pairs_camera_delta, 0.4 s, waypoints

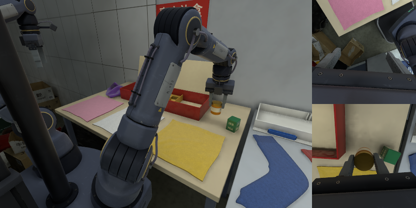R 284 2 728, 9 83 55, 90 17 -40, 44. L -525 -190 718, 3 90 43, 42 38 -82, 110. Base. Camera 433, -3 -90 -44

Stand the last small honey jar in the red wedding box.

R: position x=-35 y=-53 z=+5 rotation rx=-0.2 ry=-3.8 rz=-1.8 grip=-12 | L: position x=+0 y=+0 z=+0 | base forward=+0 left=+0 turn_left=+0.0
